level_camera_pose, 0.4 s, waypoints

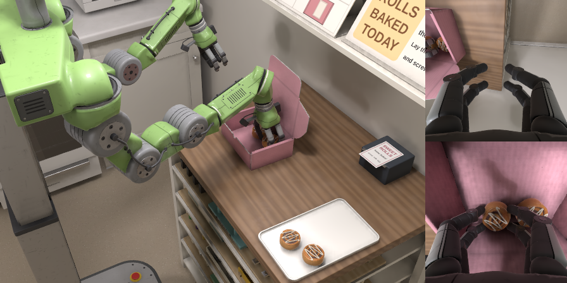R 159 1077 1274, 17 98 8, -43 0 90, 37, tips 18 -26 146, 18 27 146, -18 27 146, -18 -27 146. L -13 941 1545, 39 92 -3, -42 21 88, 30, tips 19 23 146, 18 -23 147, -18 -23 146, -18 23 147. Base. Camera 1973, -2 65 76, 100 3 0
R540769568517598508457500590037t500500500i500500500m500500500r500500500 L497735636539592497458521588030t500500500i500500500m500500500r500500500 B500500500

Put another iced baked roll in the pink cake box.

R540771568517598508457500590035t500501500i500499500r500501500 L497735636540592497458520588030m500501500r500499499 B501500500
